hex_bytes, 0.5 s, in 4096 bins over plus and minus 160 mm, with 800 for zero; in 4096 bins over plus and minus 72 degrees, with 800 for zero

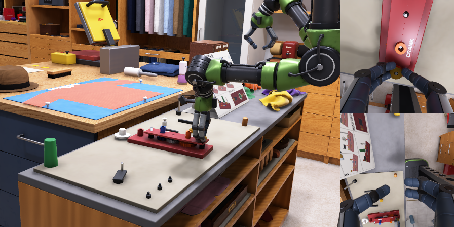R 384 156 1629, 4 100 -3, 88 -5 -47, 25, tips 0 -22 129, 12 21 131, -12 21 131. L 123 408 1211, -1 100 -2, 39 2 92, 14, tips 0 17 143, 12 -11 144, -12 -18 146. Base. Camera 480, 1 27 96, 100 -5 0

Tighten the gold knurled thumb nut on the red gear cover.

806803801800800800CCE8008008008008008008008008007E88177FC803814CC4FFF8007C47DC80081B7F48008347E2800800800
